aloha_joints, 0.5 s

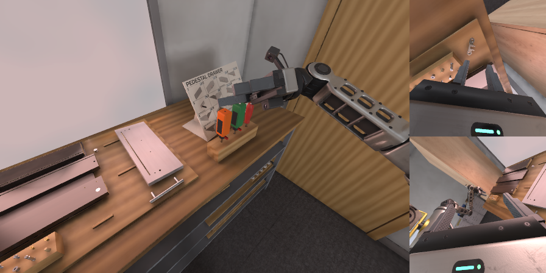R joints 55 49 -44 97 145 -67 -27, 429 -93 380, -15 98 -8, 77 7 -64, 110. L joints -26 25 53 125 28 -109 143, 189 537 103, 7 28 -96, 11 95 28, 38. Torso joints 479. Base. Camera 124 -8 540, 75 -8 -66, -10 -99 0
[-0.456, 0.441, 0.928, 2.182, 0.496, -1.908, 2.502, 0.35, 0.960, 0.861, -0.763, 1.691, 2.536, -1.177, -0.472, 1.00, 0.479, 0.000, 0.000, 0.000]

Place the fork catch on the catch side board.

[-0.501, 0.568, 0.968, 1.969, 0.800, -1.968, 2.532, 0.35, 0.961, 0.861, -0.762, 1.691, 2.537, -1.177, -0.470, 1.00, 0.478, 0.000, 0.000, 0.000]
